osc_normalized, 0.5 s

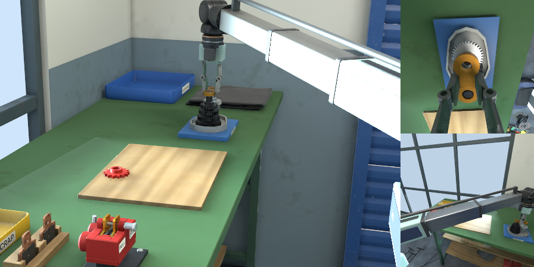R 637 -758 955, 1 1 -100, -100 0 -1, 24. Base. Camera 283 982 1350, 21 -93 -29, -97 -22 2

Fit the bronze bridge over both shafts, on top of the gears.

[-0.003, -0.001, -0.102, 0.000, 0.000, 0.000, 0.69, 0.000, 0.000, 0.000]
